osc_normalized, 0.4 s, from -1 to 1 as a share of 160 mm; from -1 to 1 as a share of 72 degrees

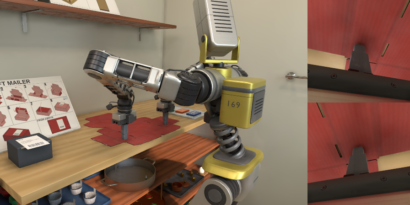R 407 -169 875, 0 -1 -100, 0 -100 1, 0. L 407 150 875, 0 0 -100, 0 -100 0, 0. Base. Camera -361 889 1274, 61 -76 -21, -77 -63 3

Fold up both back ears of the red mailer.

[0.193, -0.081, 0.103, 0.000, 0.000, 0.000, 1.00, 0.197, 0.085, 0.105, 0.000, 0.000, 0.000, 1.00, 0.000, 0.000, 0.000]
